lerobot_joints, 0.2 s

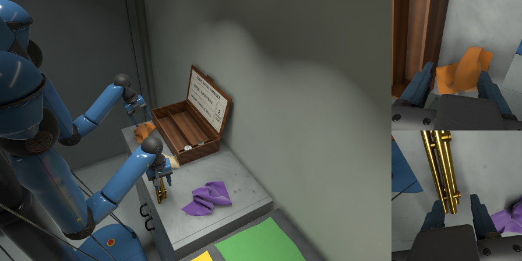R joints -18 -7 122 -2 -110 -60, 381 -123 68, 9 0 -100, 97 -21 9, 42. L joints 12 -1 125 12 -111 -98, 444 249 122, 25 -14 -96, -97 1 -25, 70. Torso joints 789. Base. Camera 189 -724 880, 38 66 -65, 87 -50 0
{"right_j1.pos": -18.2, "right_j2.pos": -7.0, "right_j3.pos": 122.2, "right_j4.pos": -1.6, "right_j5.pos": -110.3, "right_j6.pos": -60.4, "right_grip.pos": 45, "left_j1.pos": 12.0, "left_j2.pos": -0.9, "left_j3.pos": 124.8, "left_j4.pos": 11.9, "left_j5.pos": -110.9, "left_j6.pos": -97.9, "left_grip.pos": 74, "t1.pos": 789.5, "forward.pos": 0.0, "left.pos": 0.0, "turn_left.pos": 0.0}

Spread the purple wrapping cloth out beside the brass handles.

{"right_j1.pos": -15.0, "right_j2.pos": -7.7, "right_j3.pos": 127.5, "right_j4.pos": -0.6, "right_j5.pos": -109.9, "right_j6.pos": -66.4, "right_grip.pos": 72, "left_j1.pos": 12.0, "left_j2.pos": -0.9, "left_j3.pos": 124.7, "left_j4.pos": 11.9, "left_j5.pos": -110.9, "left_j6.pos": -97.9, "left_grip.pos": 74, "t1.pos": 789.4, "forward.pos": 0.1, "left.pos": 0.0, "turn_left.pos": 0.0}
